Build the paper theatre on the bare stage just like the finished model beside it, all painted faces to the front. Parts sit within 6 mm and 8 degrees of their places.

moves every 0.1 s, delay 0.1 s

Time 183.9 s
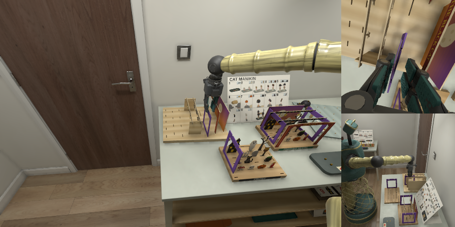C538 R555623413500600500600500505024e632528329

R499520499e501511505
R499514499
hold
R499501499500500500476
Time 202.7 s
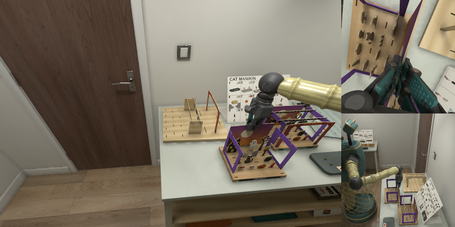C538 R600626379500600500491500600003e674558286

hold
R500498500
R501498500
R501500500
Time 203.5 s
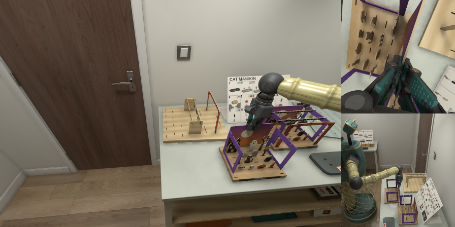C538 R600626379501600500491500600003e674558286

R501500500
hold
hold
hold
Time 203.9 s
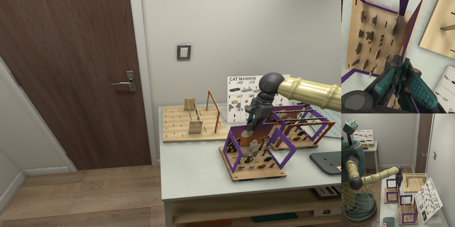C538 R600626379500600500491500600003e674558285

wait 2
R499499499
R497499499
R496499499
R497500500
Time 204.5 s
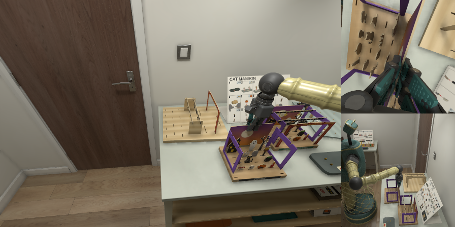C538 R599626379500600500491500600003e674558286

R498502500
R499504500
R500506499
R500507499
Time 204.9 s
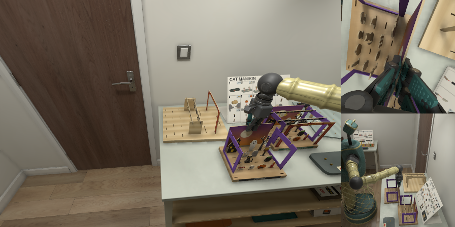C538 R599626379501600500491500600003e674558286

R500499500
R501499501
hold
hold
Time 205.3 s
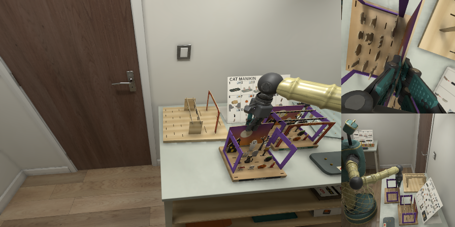C538 R599626379500600500491500600003e674558286

hold
hold
R500499499
R501498499
hold
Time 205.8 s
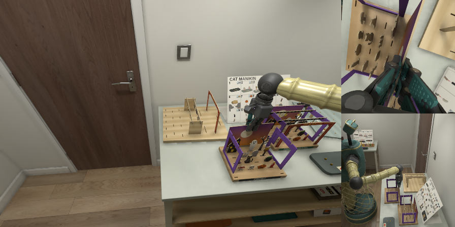C538 R599626379500600500491500600003e674558286

R500501500
R500503500
R500504500
R500505500
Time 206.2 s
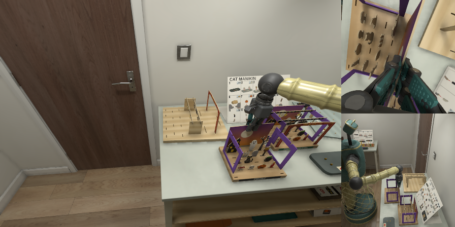C538 R599626379500600500491500600003e674558286

R500500500
hold
hold
hold
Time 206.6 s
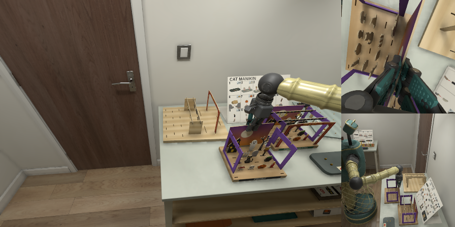C538 R599626379500600500491500600003e674558286

hold
hold
hold
hold
R500501499
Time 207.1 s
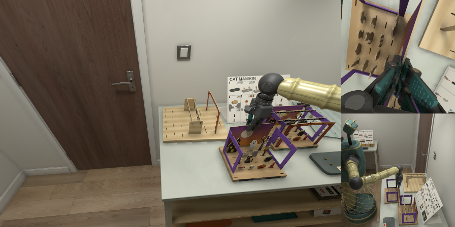C538 R599626379500600500491500600003e674558286

hold
R500502500
hold
hold
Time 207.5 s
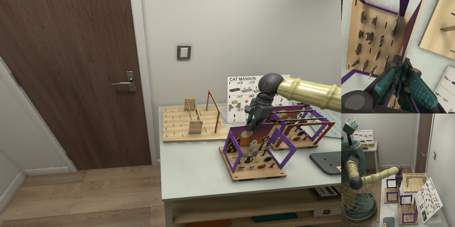C538 R599626379500600500491500600003e674558286

R500502499
R501502498
R500501499
R499502500
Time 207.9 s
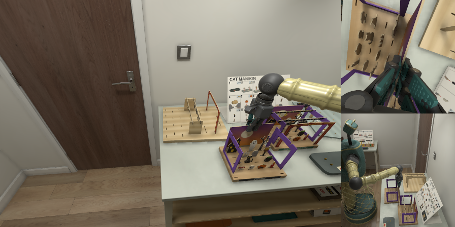C538 R600626379500600500491499600003e674558285

hold
R499502501
hold
R501501501
